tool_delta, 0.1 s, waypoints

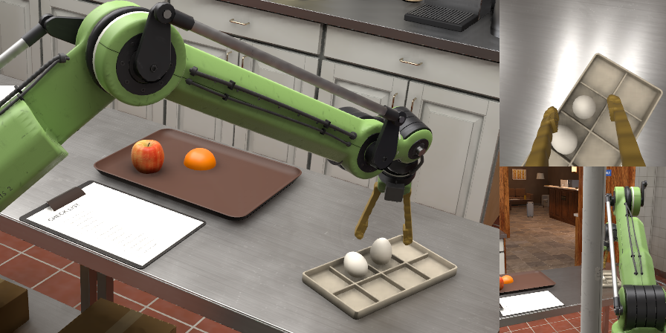R 315 794 1400, 4 95 31, 99 0 -13, 76. Camera 867, 3 43 90, 100 -7 0

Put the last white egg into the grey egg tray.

R509488435500500500520
